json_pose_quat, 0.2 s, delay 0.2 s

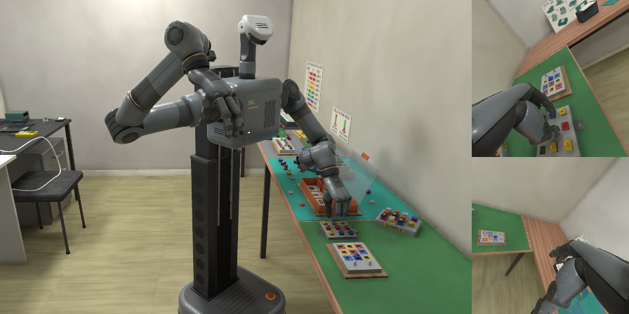R 353 -459 434, 0 0 -100, 100 0 0, 96, tips 17 -13 122, 29 106 123, 6 107 125, -18 107 121. L 473 -27 60, 1 -1 -100, -91 42 -1, 9, tips 16 -28 124, 25 -64 125, 6 -44 74, -13 -41 66. Base. Camera 917 -1036 644, -62 71 -34, 74 67 2
{"right": {"position": [0.353, -0.459, 0.434], "rotation": [0.001, -0.707, -0.707, 0.000], "gripper": 0.096, "thumb": [0.017, -0.013, 0.122], "index": [0.029, 0.106, 0.123], "middle": [0.006, 0.107, 0.125], "ring": [-0.018, 0.107, 0.121]}, "left": {"position": [0.473, -0.027, 0.060], "rotation": [0.003, -0.537, 0.844, -0.006], "gripper": 0.009, "thumb": [0.016, -0.028, 0.124], "index": [0.025, -0.064, 0.125], "middle": [0.006, -0.044, 0.074], "ring": [-0.013, -0.041, 0.066]}, "base": [0.000, 0.000, 0.000]}

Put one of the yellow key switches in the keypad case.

{"right": {"rotation": [0.000, -0.707, -0.707, 0.000]}, "left": {"position": [0.446, -0.008, 0.040], "rotation": [0.004, -0.536, 0.844, -0.015], "index": [0.025, -0.065, 0.125], "ring": [-0.013, -0.040, 0.066]}}
